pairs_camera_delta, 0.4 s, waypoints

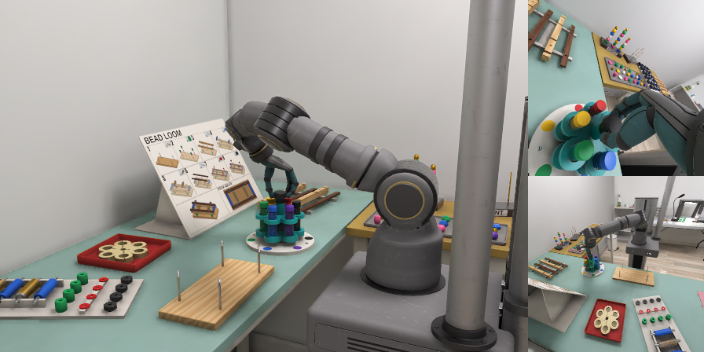R 41 46 1370, 0 97 24, 96 -7 28, 28, tips 13 19 104, 18 59 105, 3 60 105. Base. Camera 501, -1 -97 -23

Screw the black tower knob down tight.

position x=+1 y=+0 z=-1 rotation rx=-0.1 ry=+24.6 rz=+5.5 grip=-15 thumb thumb_x=+3 thumb_y=+27 thumb_z=-10 index index_x=-1 index_y=-20 index_z=-6 middle middle_x=+1 middle_y=-10 middle_z=-3 | base forward=+0 left=+0 turn_left=+0.0
